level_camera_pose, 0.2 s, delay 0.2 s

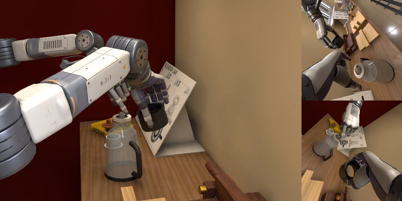R -3 284 823, 29 95 11, 7 -14 99, 63, tips 16 9 125, 21 87 125, 5 87 125, -12 80 122, -28 82 109. L -100 316 1002, 33 93 13, -39 1 92, 62, tips 15 6 125, 15 -99 125, 7 -43 72, -10 -40 62, -21 -39 56. Base. Camera 541, 0 29 96, 100 2 0
R499571456529595511507486599063t500500500i500500500m500500500r500500500l500500500 L475579500533593513461501592062t500500500i500500500m500500500r500500500l500500500 B500500500

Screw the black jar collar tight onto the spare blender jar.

R499571456529595511507487599048t501542490i498475497m501484497r500497500 L467576508520598498429516568063i500499500m500500502r500500503l500500504
